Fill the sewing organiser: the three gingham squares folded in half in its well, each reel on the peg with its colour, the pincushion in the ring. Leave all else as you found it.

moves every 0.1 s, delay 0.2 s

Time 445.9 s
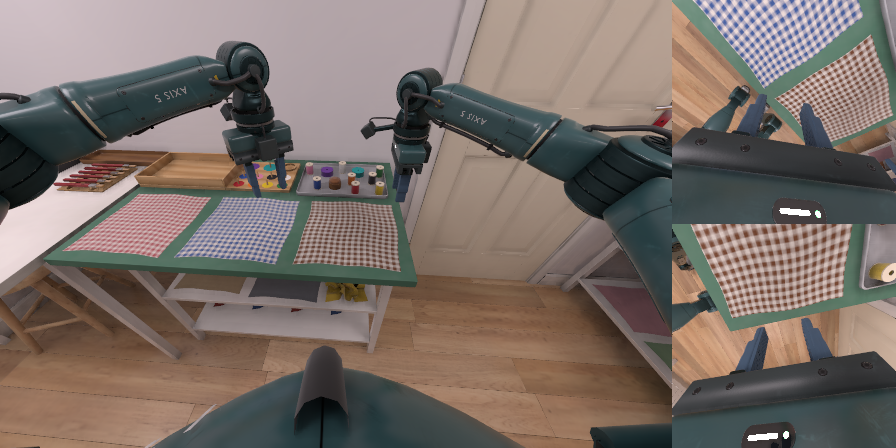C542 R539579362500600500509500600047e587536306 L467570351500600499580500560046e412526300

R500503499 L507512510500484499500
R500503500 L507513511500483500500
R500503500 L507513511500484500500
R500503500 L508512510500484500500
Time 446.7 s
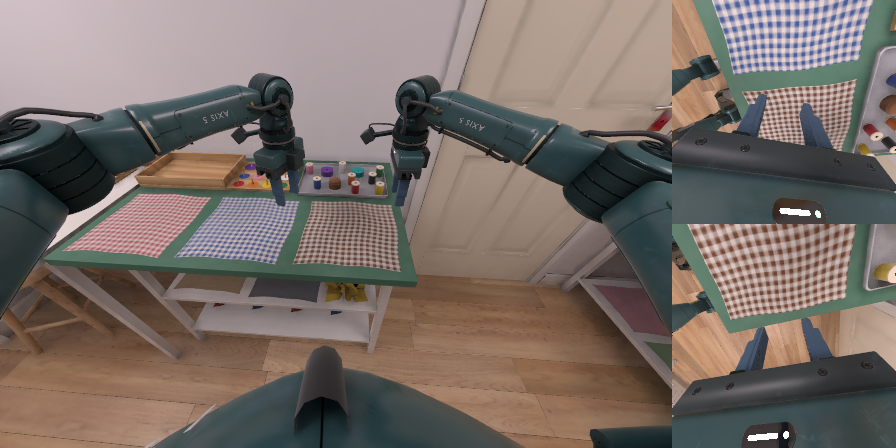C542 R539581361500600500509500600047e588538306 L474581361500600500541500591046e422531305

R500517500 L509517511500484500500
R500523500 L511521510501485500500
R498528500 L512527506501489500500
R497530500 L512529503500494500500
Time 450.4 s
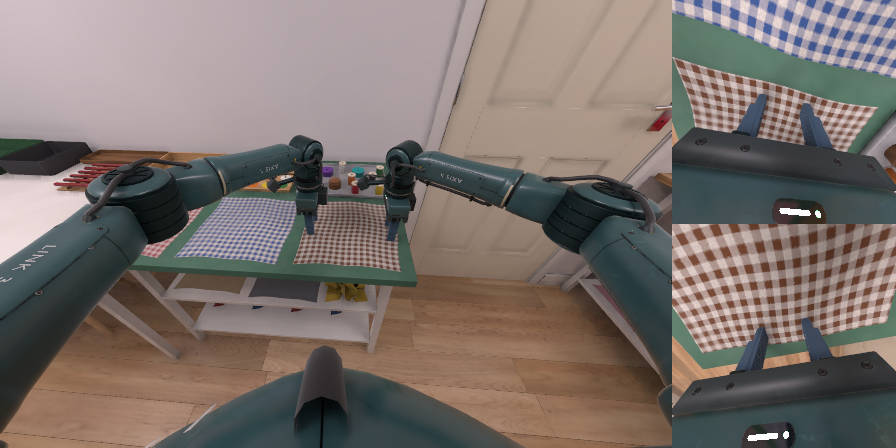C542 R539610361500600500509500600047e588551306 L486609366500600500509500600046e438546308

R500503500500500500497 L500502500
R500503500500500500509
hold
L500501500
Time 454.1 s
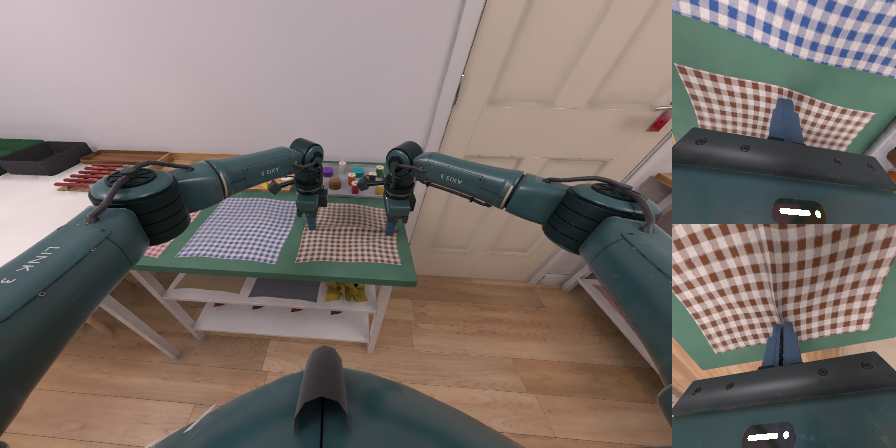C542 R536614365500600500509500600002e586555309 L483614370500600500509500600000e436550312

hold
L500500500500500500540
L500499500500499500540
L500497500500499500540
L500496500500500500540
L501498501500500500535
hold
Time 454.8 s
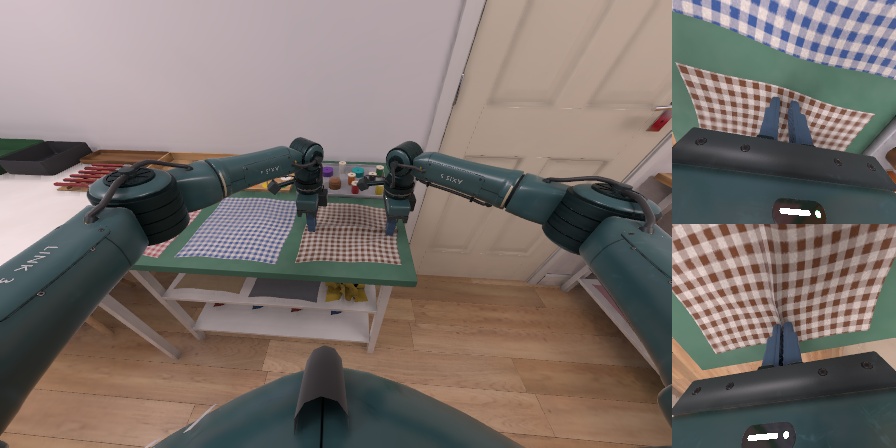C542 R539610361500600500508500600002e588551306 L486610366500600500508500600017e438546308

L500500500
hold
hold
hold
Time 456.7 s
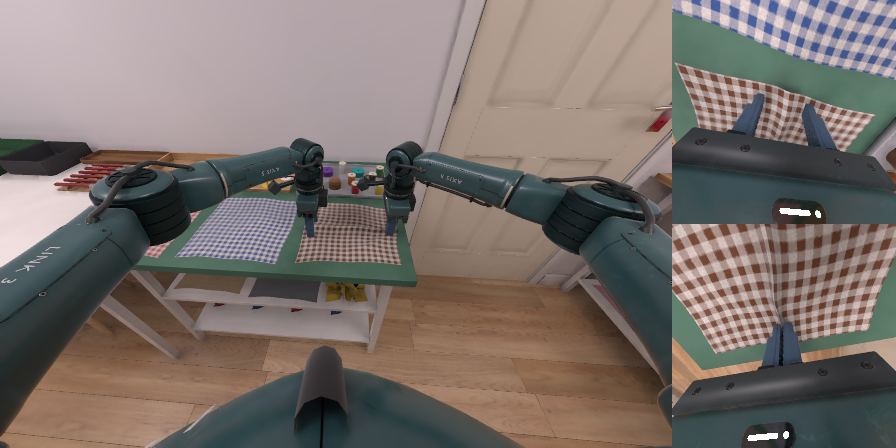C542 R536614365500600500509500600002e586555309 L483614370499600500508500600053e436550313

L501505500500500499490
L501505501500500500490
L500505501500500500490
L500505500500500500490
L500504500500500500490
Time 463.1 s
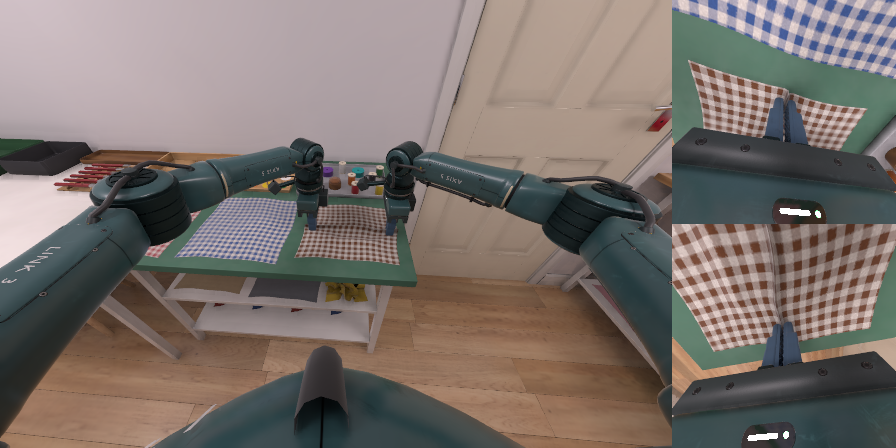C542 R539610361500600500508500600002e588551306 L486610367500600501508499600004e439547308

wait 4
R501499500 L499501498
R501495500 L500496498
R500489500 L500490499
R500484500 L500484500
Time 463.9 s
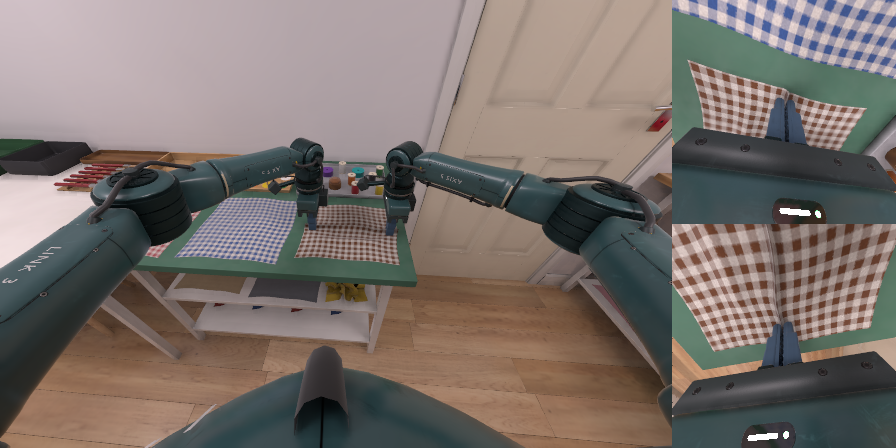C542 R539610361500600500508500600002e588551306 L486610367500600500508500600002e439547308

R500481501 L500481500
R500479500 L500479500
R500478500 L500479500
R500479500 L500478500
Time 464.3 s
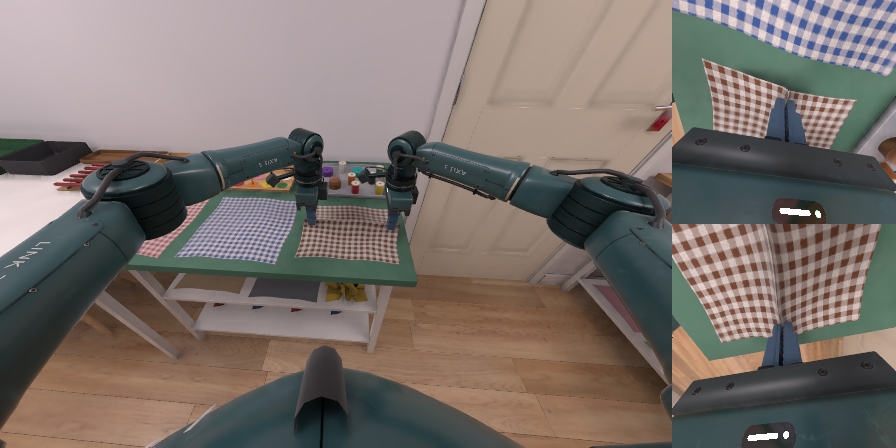C542 R539604361500600500508500600002e589548306 L486604366500600500508500600002e438544308

R500479500 L500479500
R500479500 L500479500
R500478500 L500479500
R500479500 L500479500
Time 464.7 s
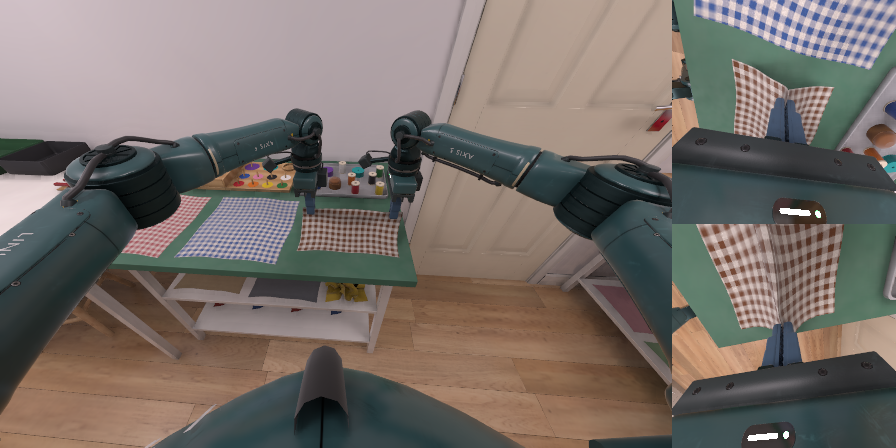C542 R539594361500600500508500600002e589544306 L486595366500600500508500600002e438539308

R500479500 L500480500
R500479500500501499500 L500479500
R500479501 L500479500
R500479500 L500479500
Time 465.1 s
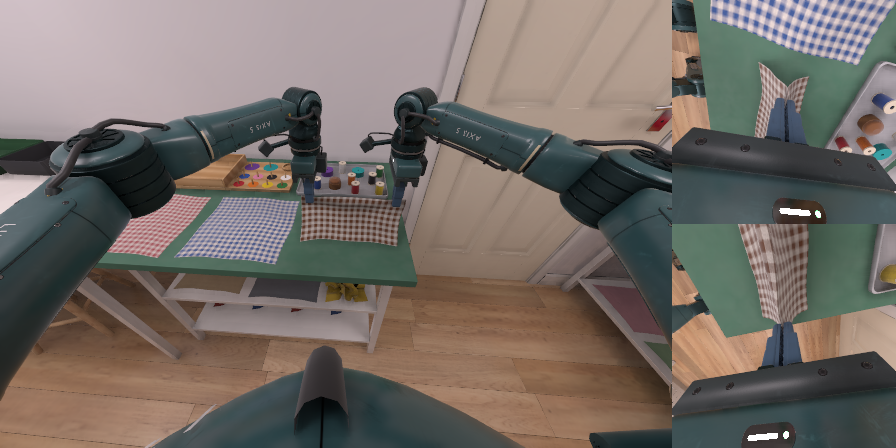C542 R539585361500600500508500600002e588540306 L486585366500600500508500600002e438534308

R500479500 L500479500
R500479500 L500479500
R500480500 L500481500
R500483500 L500483500
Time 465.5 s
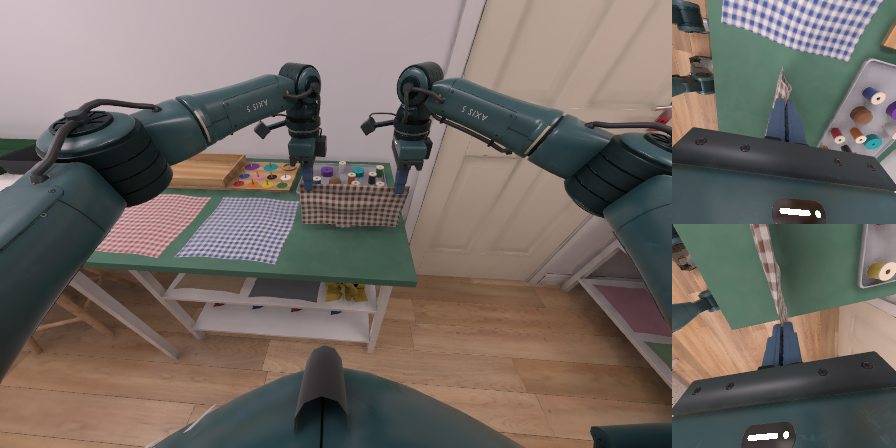C542 R539575361500600500509500600002e587535306 L486576366500600500508500600002e440529307

R500487500 L500487500
R500491500e499491499 L500491500
R500495500e500493499
Re500496499 L500499500
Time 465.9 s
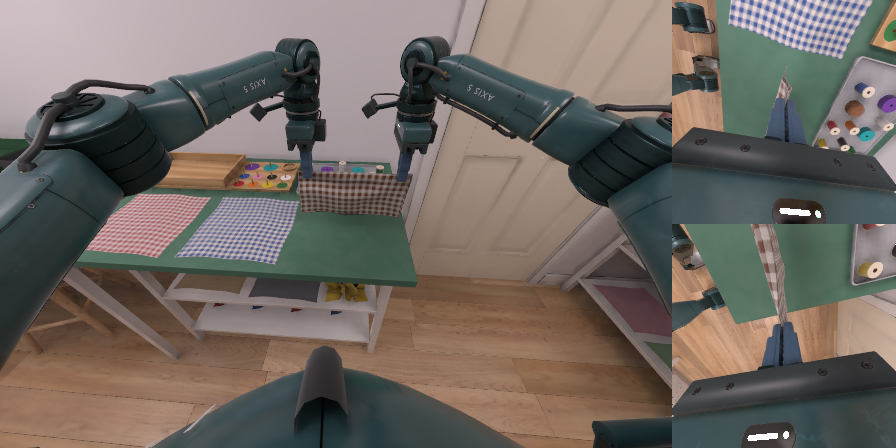C542 R539567361500600500509500600002e586531307 L486568366500600500508500600002e441526307

L500500500
hold
R500500500
hold
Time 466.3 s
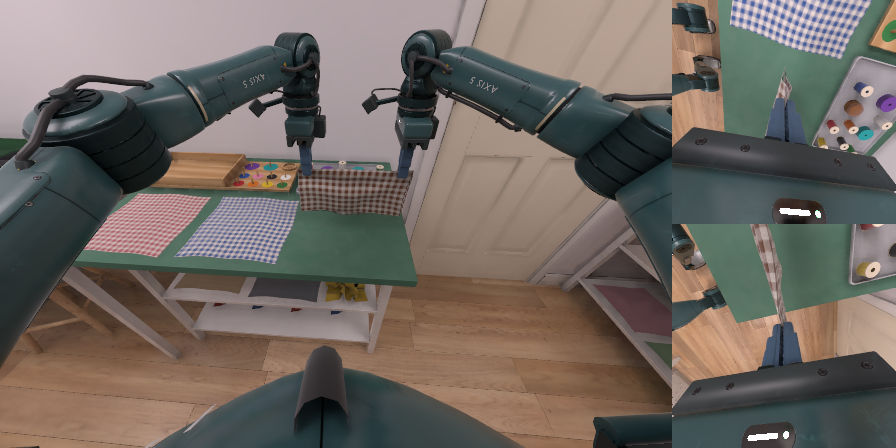C542 R539566361500600500509500600002e586529306 L486567366500600500508500600002e442525307

hold
hold
hold
hold
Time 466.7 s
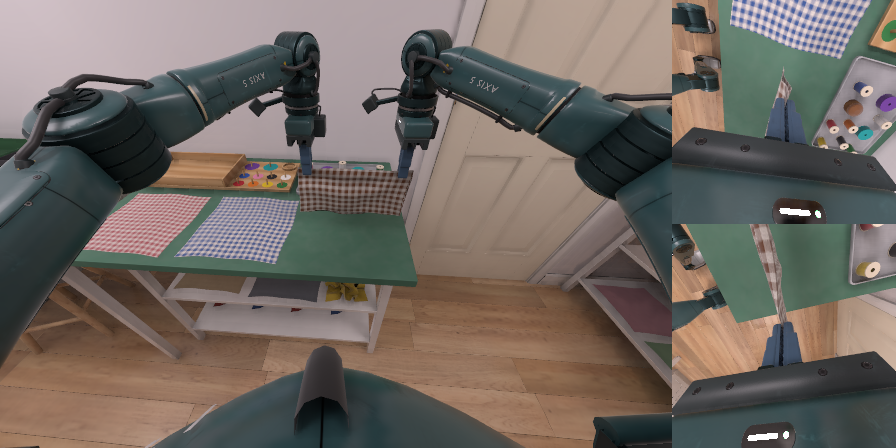C542 R539566361500600500509500600002e586529306 L486567366500600500508500600002e442525307

hold
hold
hold
B501502500
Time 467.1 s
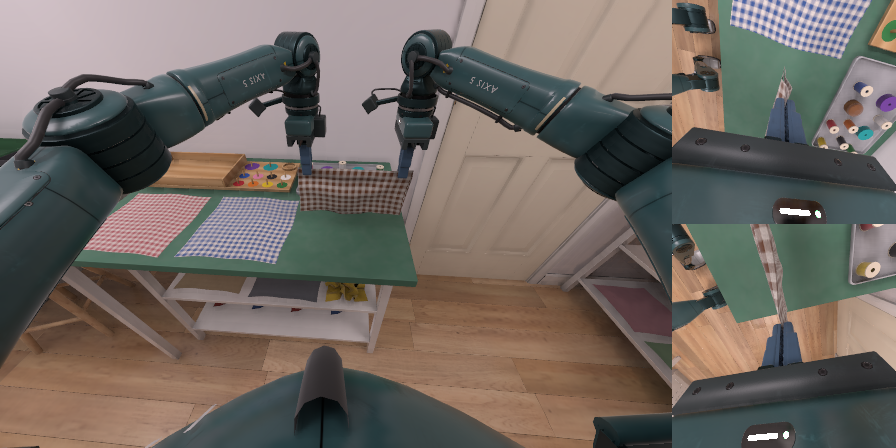C542 R539566361500600500509500600002e586529306 L486567366500600500508500600002e442525307

B502505499
B504508499
B505510499
B506512499
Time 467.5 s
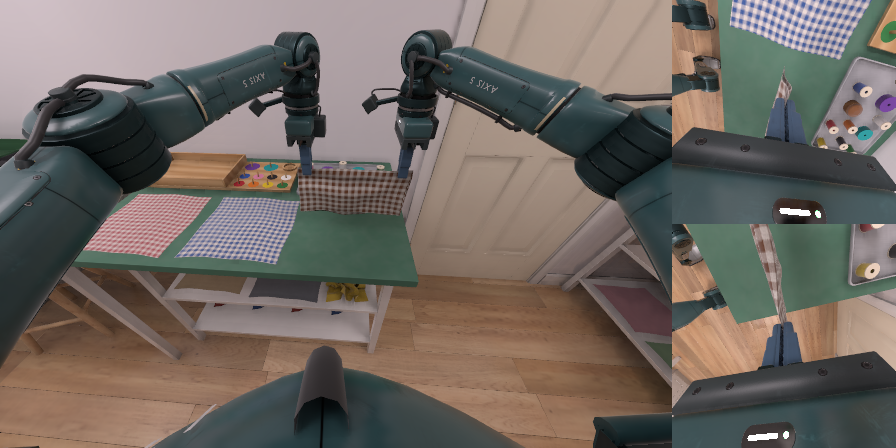C542 R539566362500600500509500600002e585529306 L485567366500600500508500600002e441525307

B507515498
B508518498
B509520497
B511522497
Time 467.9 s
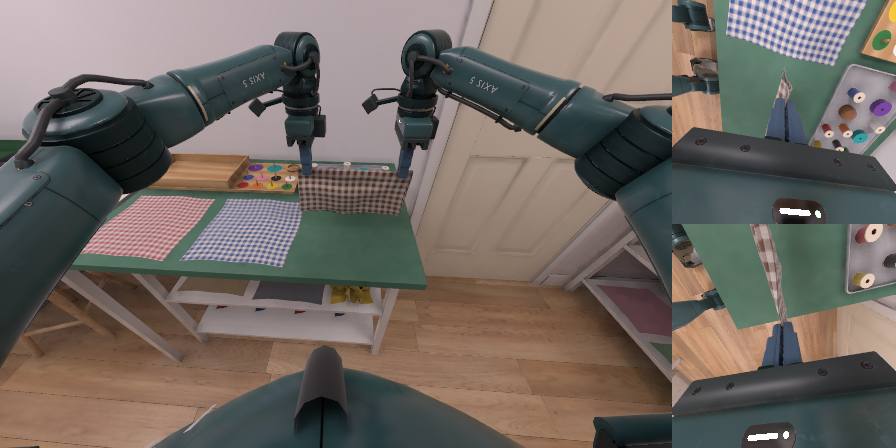C541 R537564365500600500508500600002e584527311 L484565369500600500507500600002e441523309

B512524497
B513526497
B513527497
B514529496
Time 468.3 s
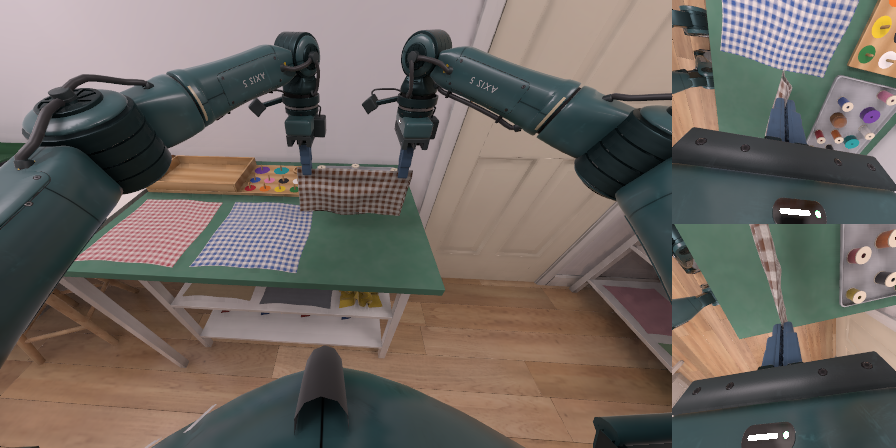C541 R538566368500600500509500600002e584528312 L485566373500600500508500600002e441524313

B515531496
B516533496
B516534496
B517536496
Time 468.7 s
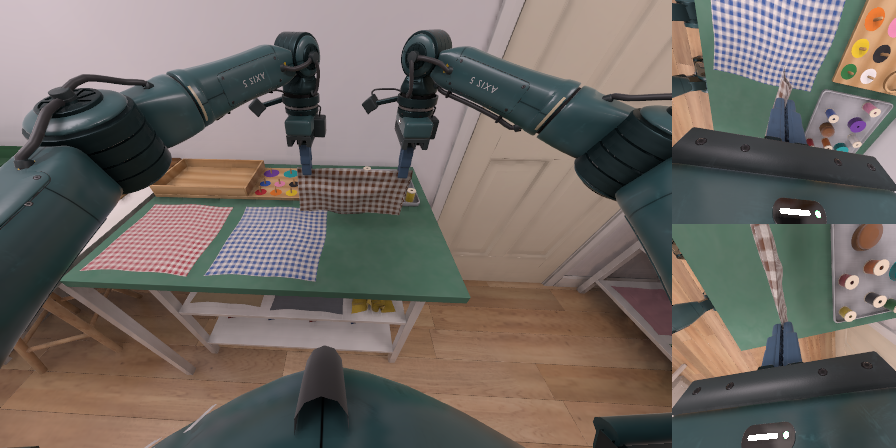C542 R537564364500600500508500600002e584527310 L483565369500600500507500600002e440523309

B517537496
B518537495
B518538495
B518538495
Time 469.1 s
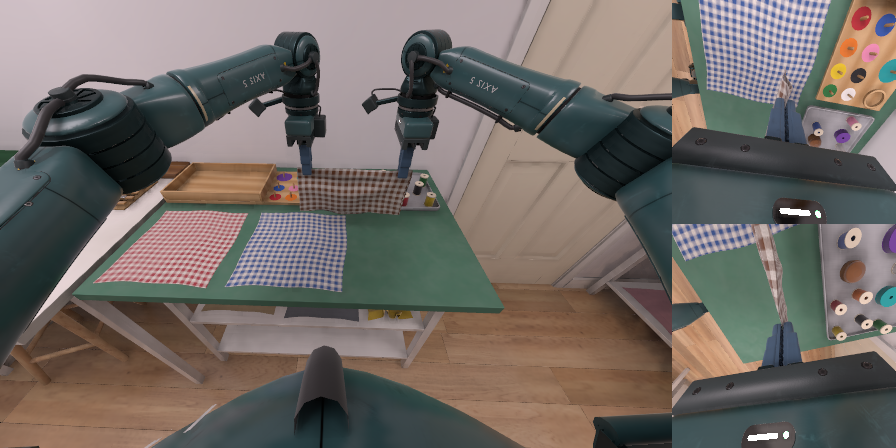C542 R535563362500600500510500599002e581526306 L482564368500600500509500600002e437522309

B519539495
B519539495
B519539495
B519539495
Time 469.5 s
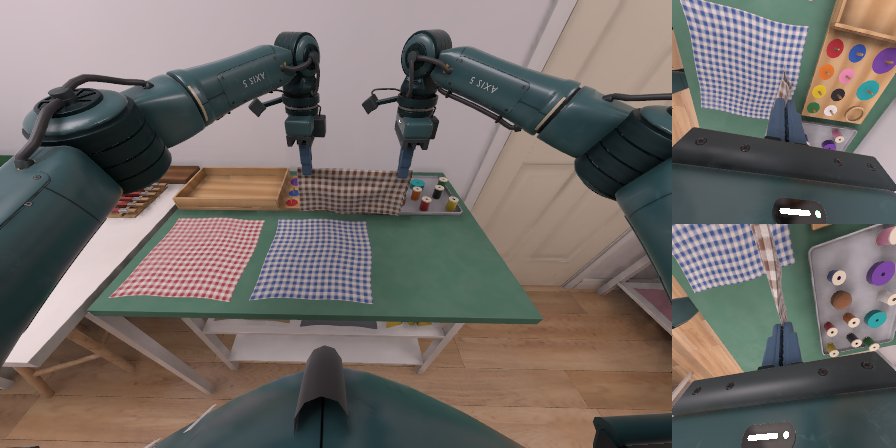C542 R533566362500600500509500600002e580529307 L480566367500600500508500600002e436525307

B518538496
B518538496
B518537495
B518537495
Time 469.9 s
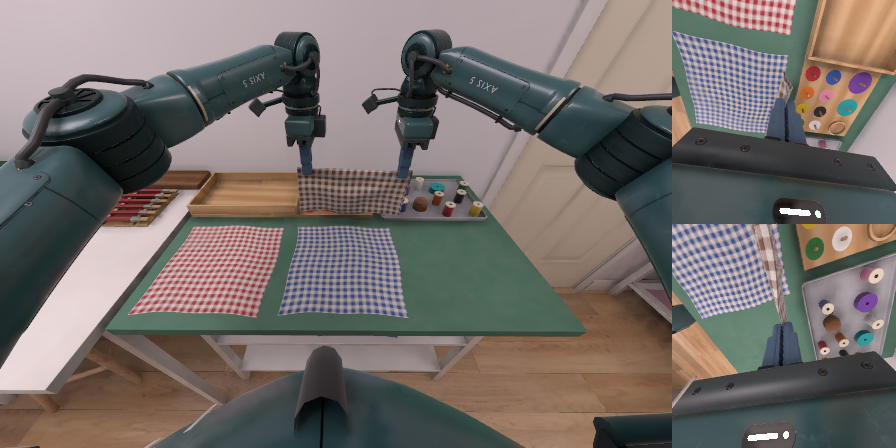C541 R537560363500600500508500600002e584523308 L484561367500600500507500600002e440519308

B517536496
B516534496
B516533496
B516532496
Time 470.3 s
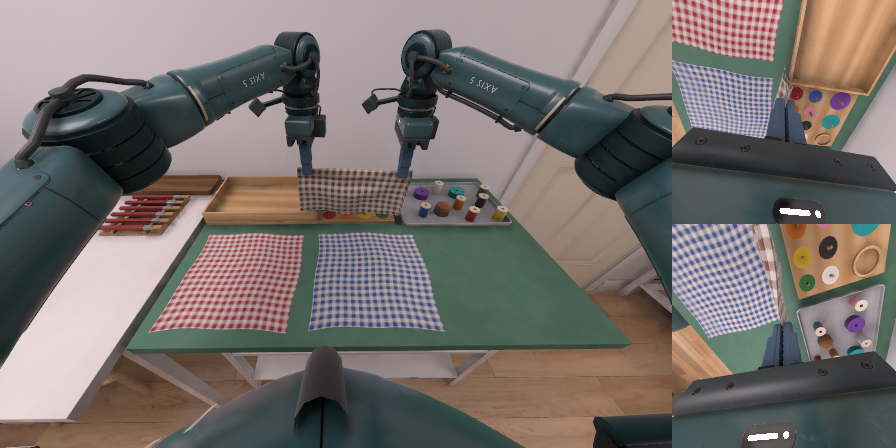C541 R533566368500600500509500600002e580529313 L480567373500600500508500600002e436525313

B515530496
B513529496
B512527497
B512524497
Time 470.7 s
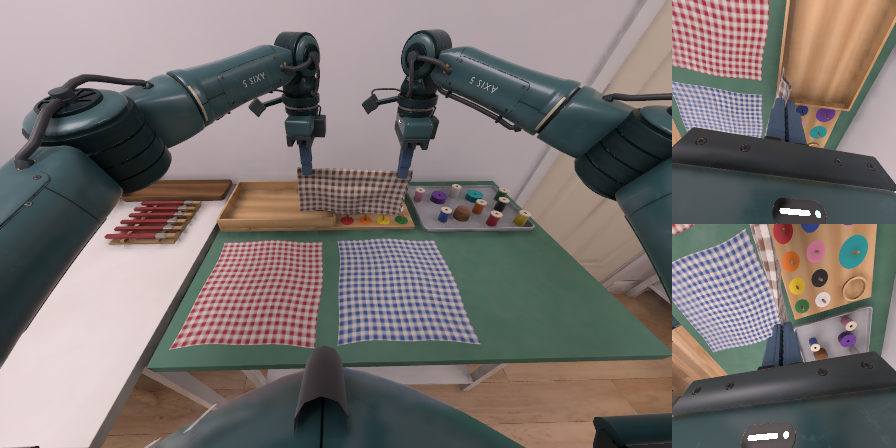C541 R533566369500600500509500600002e580529313 L480567374500600500508500600002e436525314

B511522497
B510520498
B508518498
B507516498
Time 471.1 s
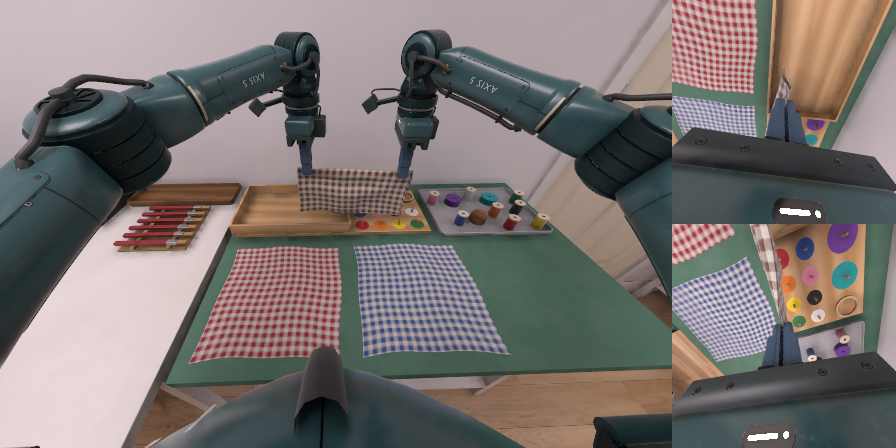C541 R536563364500600500508500600002e583526309 L482564368500600500507500600002e439522308

B506513498
B505510499
B504508499
B503506499
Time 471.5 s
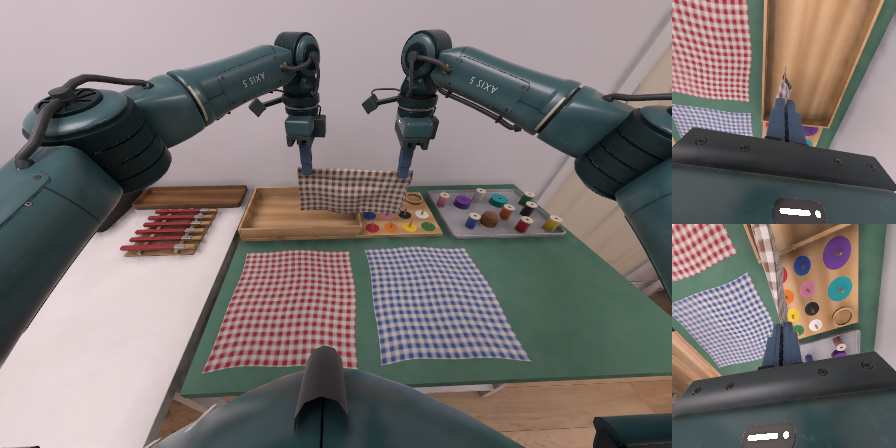C541 R535565363500600500508500600002e582528309 L482566368500600500507500600002e438524308

hold
hold
hold
hold
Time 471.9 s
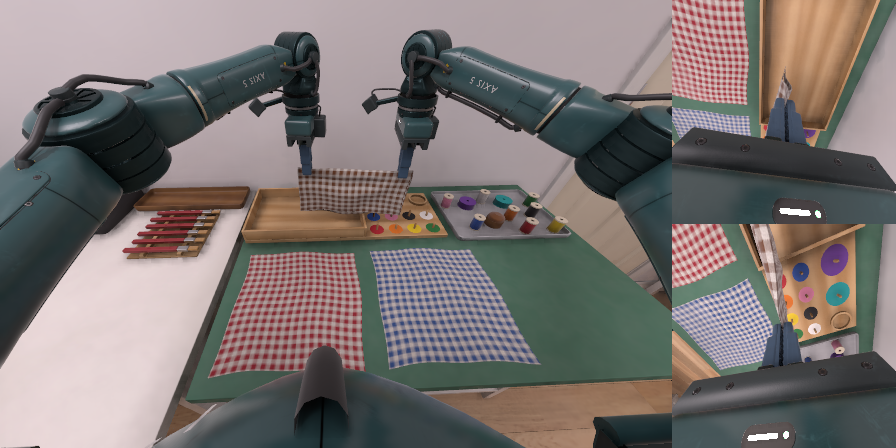C542 R537563362500600500509500600002e584526307 L484564367500600500508500600002e440522307

hold
hold
hold
hold
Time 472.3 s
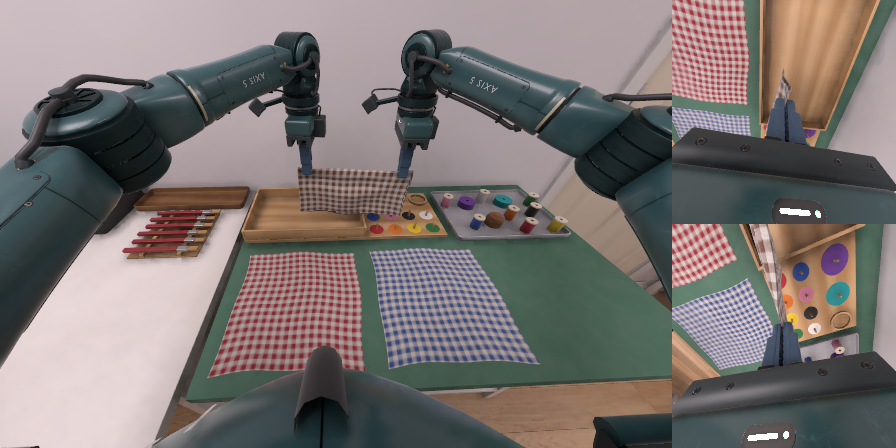C542 R537563362500600500509500600002e584526307 L484563367500600500508500600002e440522307

hold
hold
hold
hold
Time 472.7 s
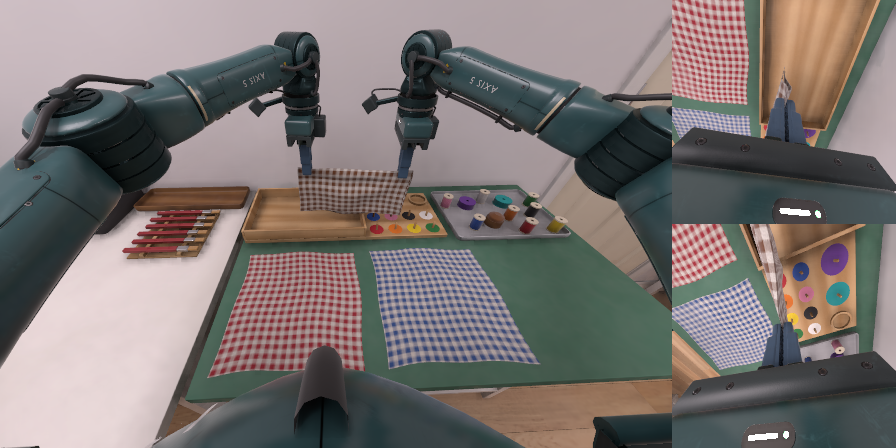C542 R537563362500600500509500600002e584526307 L484563367500600500508500600002e440522307

R497500502501500500500 L497500502501500500500
R495500505503499500500 L495500504503500500500
R492500509504499500500 L491500507504499500500
R489500511506499500500 L489500509505499500500
R487500513507499500500 L487500510507499500500
R485500514507499500500 L486500511508499500500
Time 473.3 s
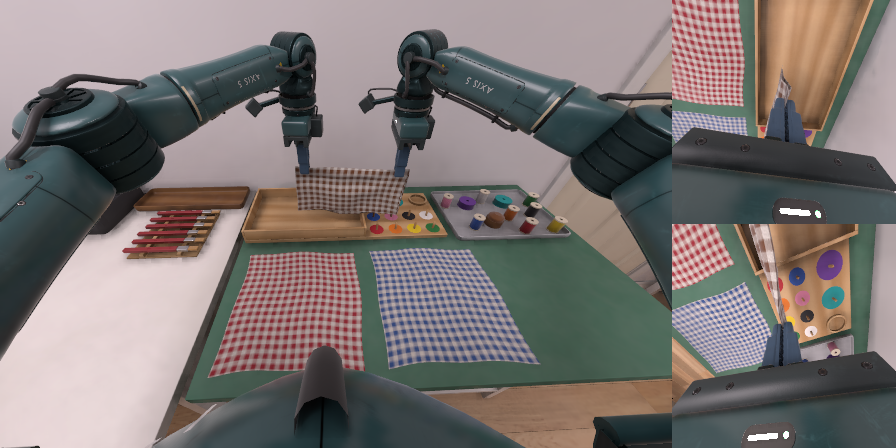C542 R535563365500600504508496600002e582525308 L482563369500600503507497600002e438522307

R486500515508499500500 L486500511507499500500
R485500515508498500500 L485500512507498500500
R485500515508498500500 L485499512508498500500
R485500515508498500500 L485499512508499500500
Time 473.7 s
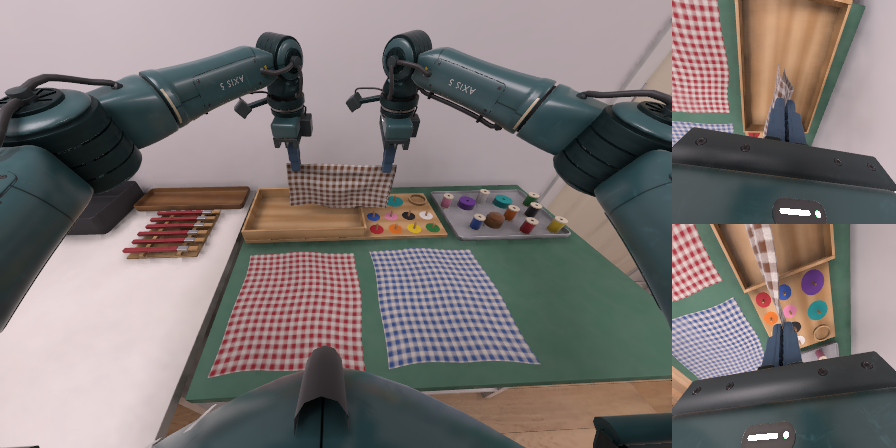C542 R529563371501599514506486599002e578525309 L476564373500599514505486599002e431522306

R486500514508499500500 L486499511507499499500
R486500514507499500500 L486500511507499499500
R486500515507498500500 L485500512508499500500
R485500515508498500500 L485500512508499500500
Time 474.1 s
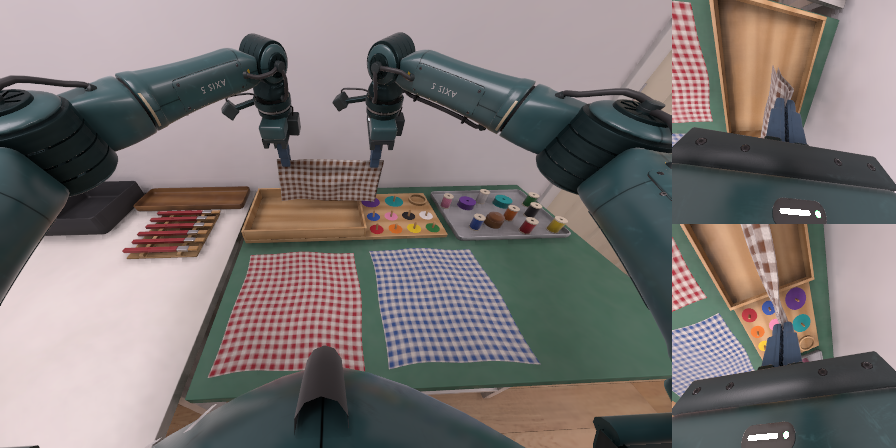C542 R522563377500597526503474597002e573525311 L469563379500597525503475597002e425522305

R485499514508499500500 L486499511507498500500
R485499514508499500500 L486499511507498500500
R486499514508498500500 L486499511508499500500
R485500515508498500500 L485500512508499500500
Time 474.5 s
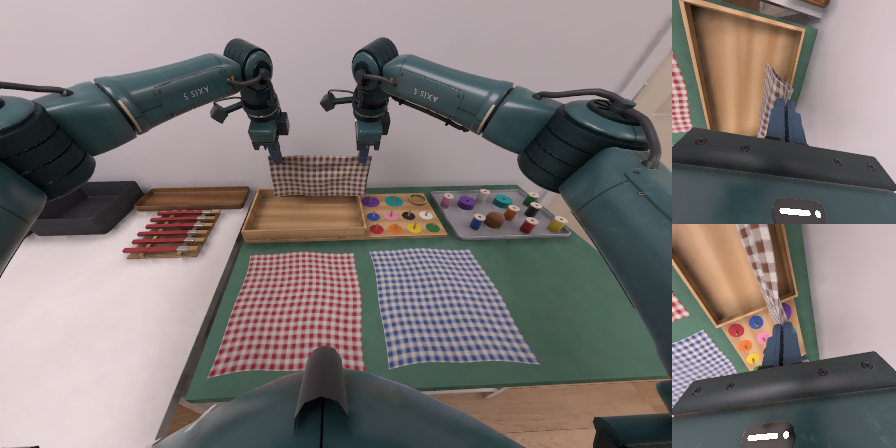C542 R516563384500593536501464593002e567525312 L463563384500593536501464593002e419523304

R485500515508498500500 L485500512507499500500
R486502514508498500500 L485501512508498500500
R488506512507499500500 L487505511508499500500
R491510511507499500500 L490510509507499500500
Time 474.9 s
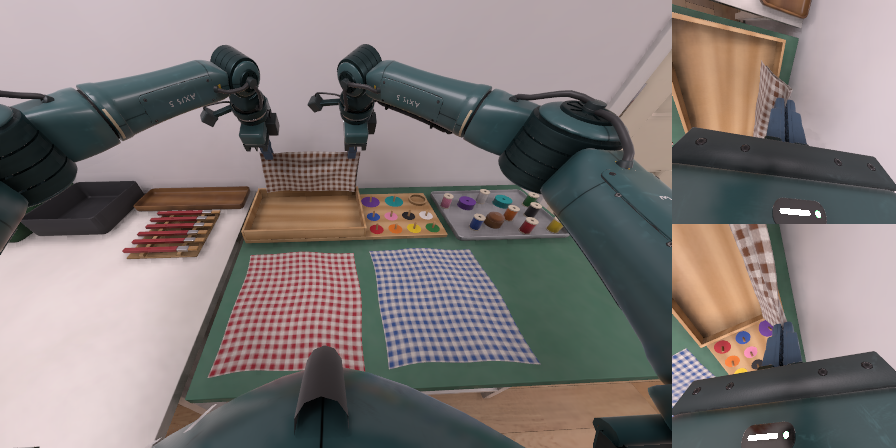C542 R509563390499588547499453588002e562526312 L456563389499589546499454589002e414524302

R494514507505499500500 L494514506505499500500
R498514503503500500500 L498514504504500500500
R500511502503500500500 L500511502
R501508502 L500509501502500500500
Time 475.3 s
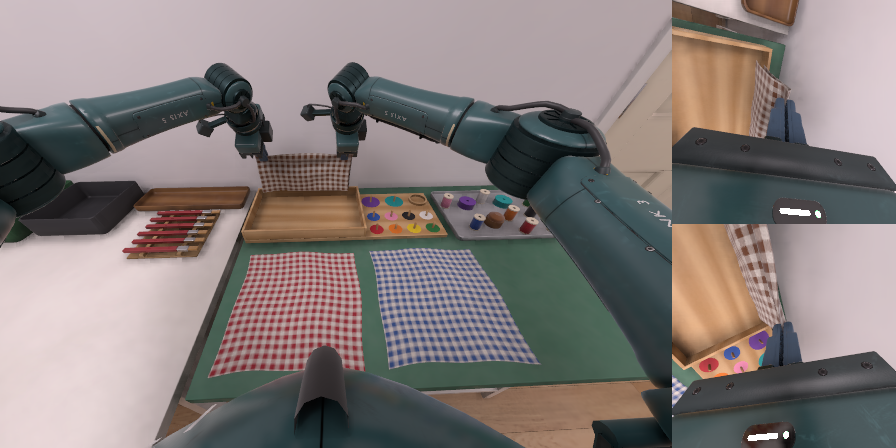C542 R505567395498584555497445584002e559528313 L452567393498584555497445584002e410527301

R500504501
hold
R500500499
hold
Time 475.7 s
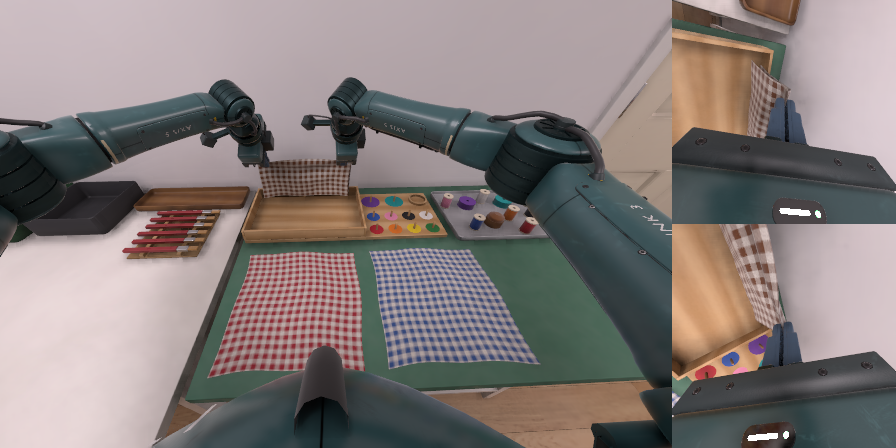C542 R505571396498582557498443582002e560530313 L452571394498582557498443582002e409529301

L500500500
hold
hold
hold
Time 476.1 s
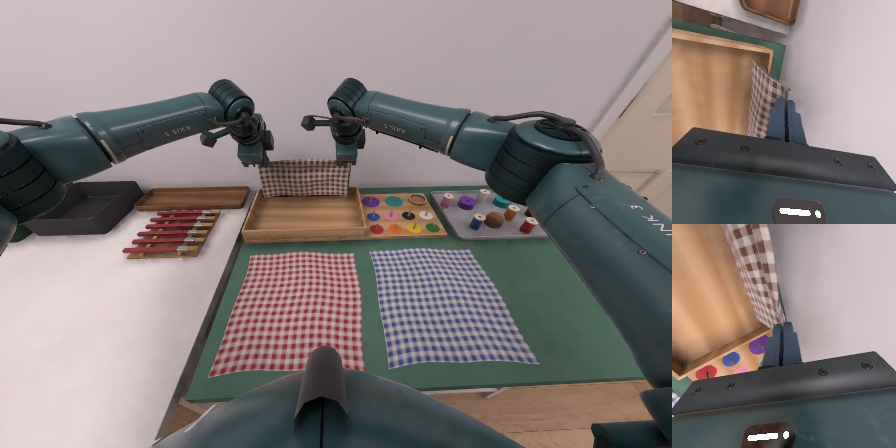C542 R505571395498582557497443582002e560530313 L452571394498582557498443582002e409529301

hold
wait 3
R500502499 L501502499
R501505498 L501504498
R502507498 L502507497
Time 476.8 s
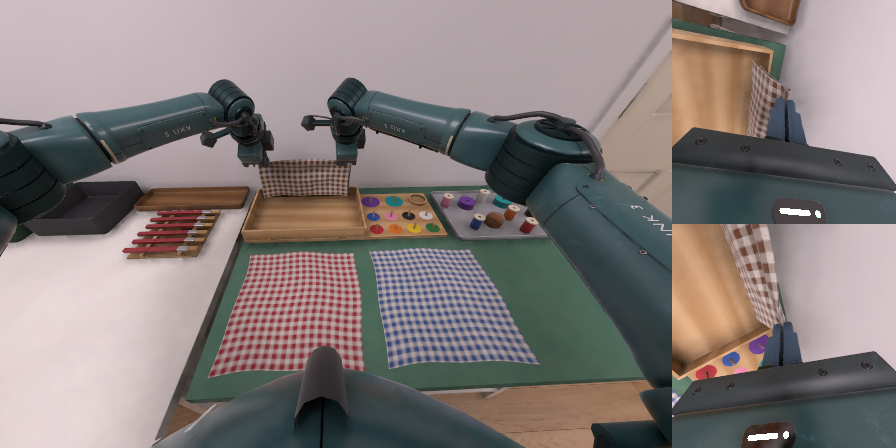C542 R505571395498582557497443582002e560530313 L452571394498582557498443582002e409529301

R503509497 L503509496
R503511494 L503510495
R503511493 L502511493
R502510492 L502511492
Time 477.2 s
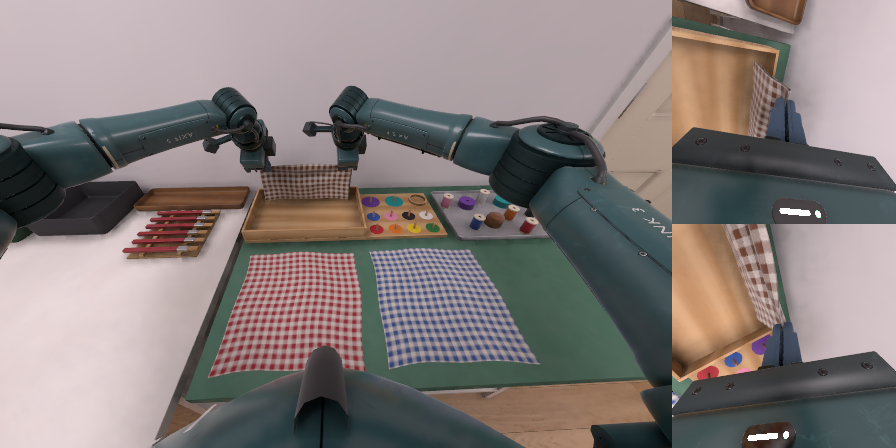C542 R506574394498582557498443582002e562532313 L453574392498582557497442582002e408530301

R501510492 L501510492
R501510491 L501509491
R501509490 L501509490
R501509490 L501509490
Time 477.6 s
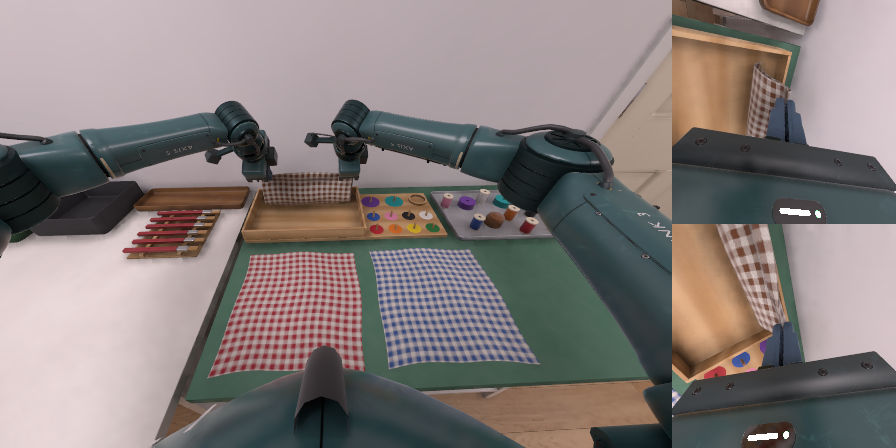C542 R507579390498582557497443582002e566534313 L453579389498582558497442582002e406531300

R500509490 L500509490
R501509491 L500509490
R501509491 L500509491
R500509490 L501509491
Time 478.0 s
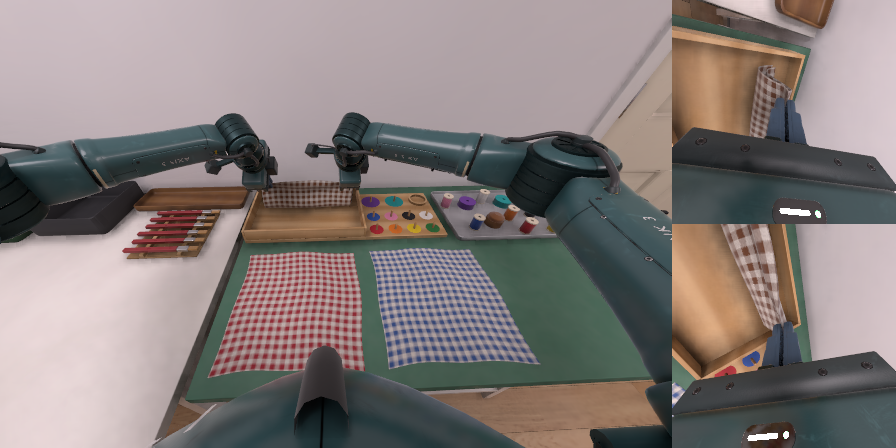C542 R507583386498582557498443582002e569535312 L454583384498582558498442582002e403533298

R500509490 L501509490
R501509491 L500509490
R501509491 L500509491
R500509490 L501509491
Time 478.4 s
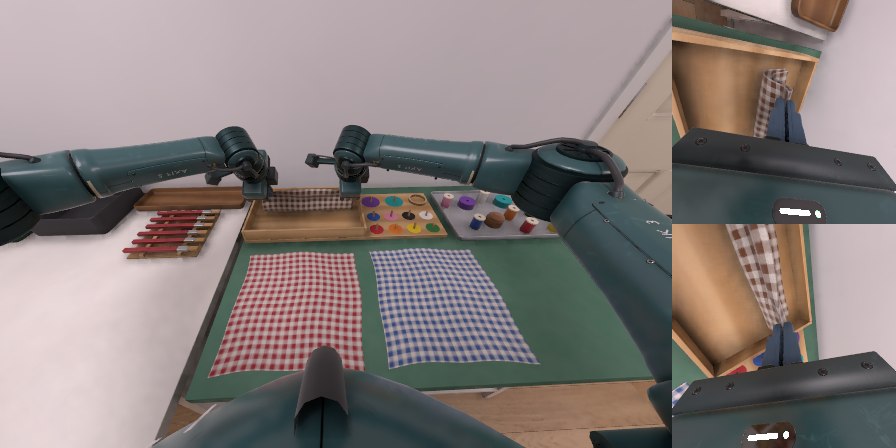C542 R507587382498582557497443582002e572537312 L454587380498582557498442582002e400534297

R501509490 L501509490
R501509490 L500509490
R500509490 L500509490
R500509490 L500509490
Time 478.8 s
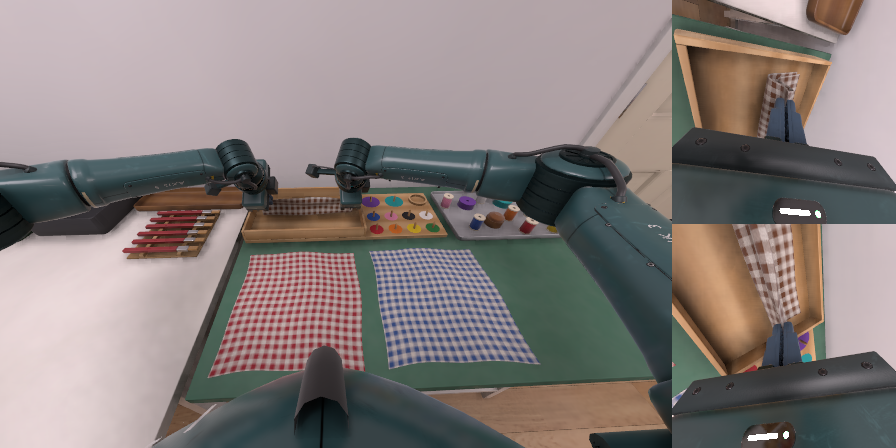C542 R507591377498582557498443582002e574538311 L454591376498582557498443582002e398536296

R501509491 L501509490
R500509491 L501508491e496499497
R500509490 L500508491
R500508491 L500508491
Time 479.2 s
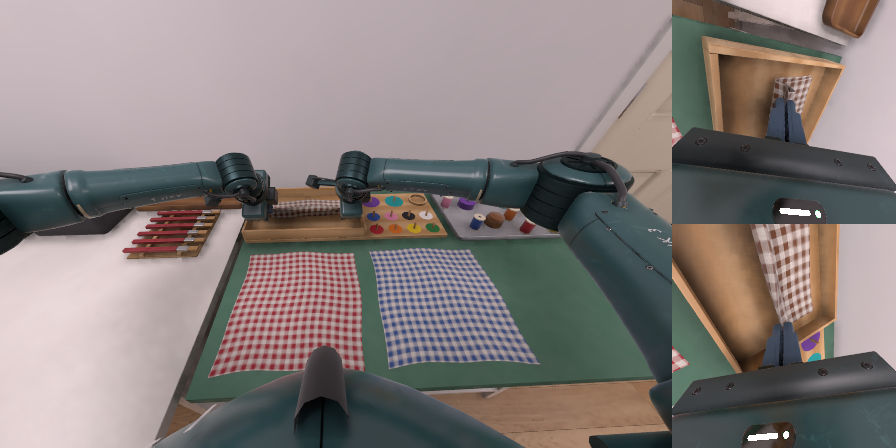C542 R508595373498582557497443582002e576540311 L454595371498582557498443582002e396537294

R501507492 L500508492
R500506494 L500506494
R500504496 L500504496
R500502498 L500502498
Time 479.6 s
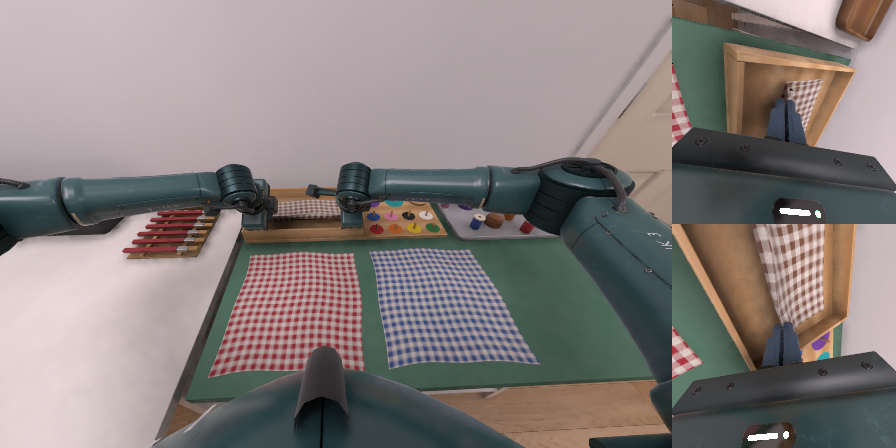C542 R508598369498582557498443582002e577542311 L454598367498582557498443582002e395538293

R500501499
hold
hold
R500500500500500500517 L500500500500500500517
hold
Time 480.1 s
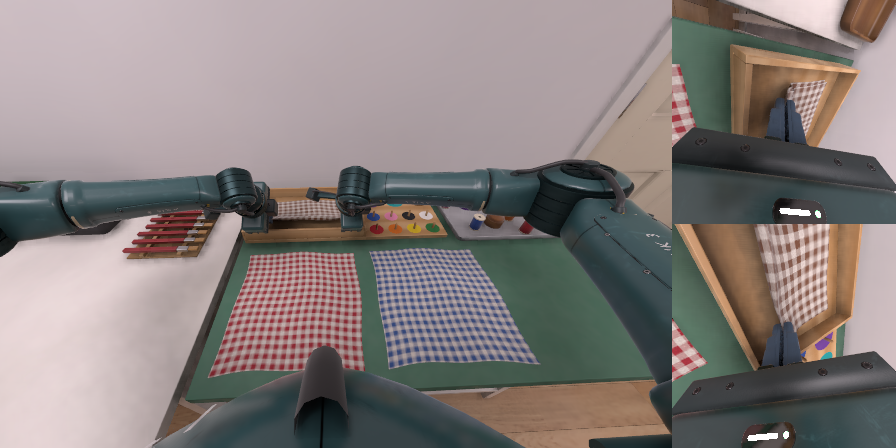C542 R508599368499582557497443582002e577542311 L454599367498582557497443582002e394538293

hold
hold
hold
hold
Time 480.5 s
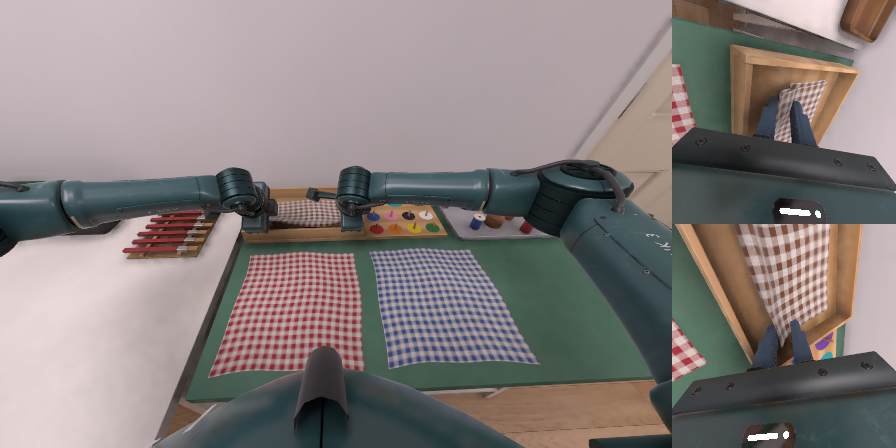C542 R508599368499582557497443582019e577542311 L454599367498582557497443582019e394538293

R500497499 L500497498
R500494497 L500495496
R500492494 L500492495
R501491493 L501490493
R501488492 L501488492
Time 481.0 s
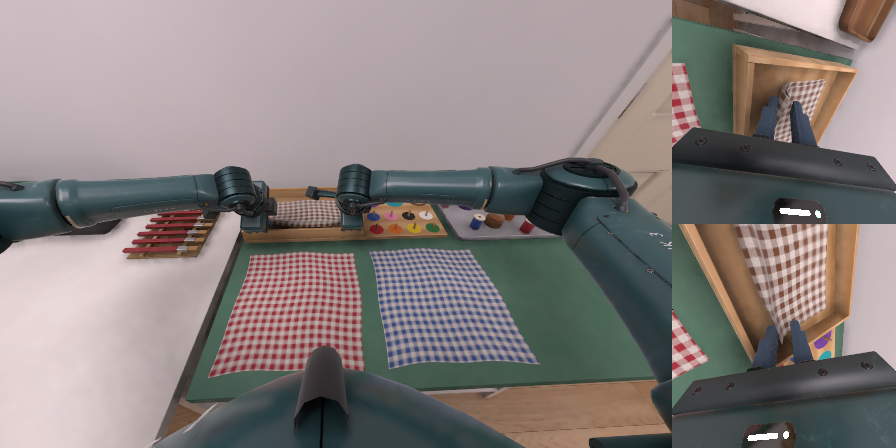C542 R508597367498582557498443582019e578542310 L454597365498582557497443582019e394538293

R501487491 L501487491
R500486490 L500486490
R500487490 L500487491
R500488492 L500488492
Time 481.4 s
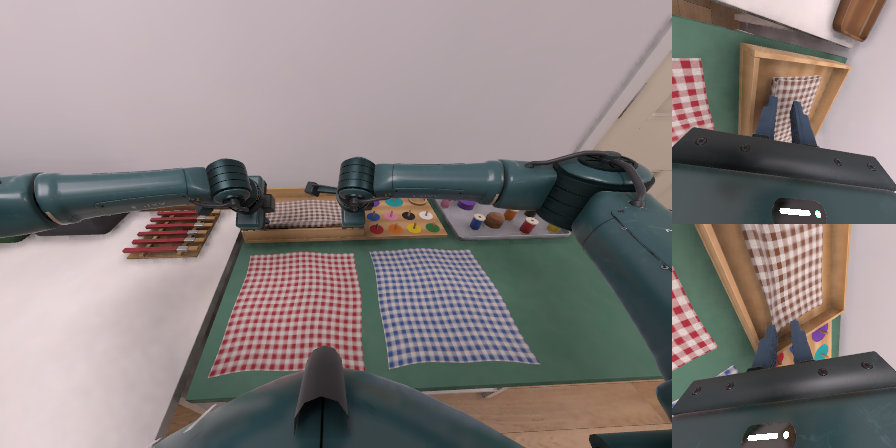C542 R508592363498582557497443582019e579539310 L455592362498582557498443582019e392536291

R500489493 L501489492
R501492494 L500492494
R500494496 L500494496
R500497498
